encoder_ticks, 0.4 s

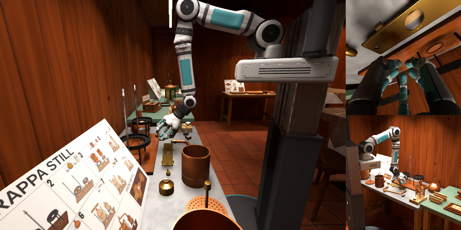R joints -12 65 123 -2 -47 -9, 529 110 85, 61 16 -77, 70 33 63, 25, tips 0 -20 146, 19 -6 147, 12 16 146, -12 16 147, -19 -6 147. Torso joints 842. Base. Camera 189 844 425, 33 -91 -26, -94 -34 -2
1908,2782,3448,2023,1511,1949,25,0,-20,146,19,-6,147,12,16,146,-12,16,147,-19,-6,147,842,0,0,2048

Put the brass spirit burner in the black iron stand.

1772,2673,3458,2013,1775,1860,25,0,-20,146,19,-6,146,12,17,146,-12,16,146,-19,-6,146,842,0,0,2048
